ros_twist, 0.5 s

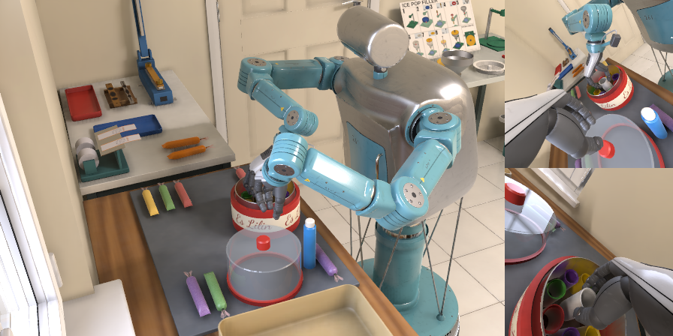R 509 39 108, -1 -1 -100, 97 -22 0, 31, tips 15 23 124, 22 68 125, 4 70 125. L 584 251 210, 0 0 -100, -5 100 0, 24, tips 15 -27 124, 21 -66 125, 4 -66 125. Base. Camera 1002 1188 928, -32 -80 -51, -92 40 -4

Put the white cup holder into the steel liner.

right_twist: {linear: {x: -0.001, y: -0.001, z: 0.003}, angular: {x: -0.02, y: -0.01, z: 0.02}}
right_gripper: {position: 0.031}
right_thumb: {thumb_x: -0.004, thumb_y: -0.062, thumb_z: 0.020}
right_index: {index_x: 0.003, index_y: 0.039, index_z: 0.012}
right_middle: {middle_x: -0.001, middle_y: 0.028, middle_z: 0.010}
left_twist: {linear: {x: -0.061, y: 0.003, z: -0.018}, angular: {x: 0.00, y: 0.00, z: 0.09}}
left_gripper: {position: 0.048}
left_thumb: {thumb_x: 0.000, thumb_y: 0.024, thumb_z: 0.001}
left_index: {index_x: -0.001, index_y: -0.025, index_z: 0.001}
left_middle: {middle_x: 0.000, middle_y: -0.024, middle_z: 0.000}
cmd_vel: {linear: {x: 0.000, y: 0.000}, angular: {z: 0.000}}
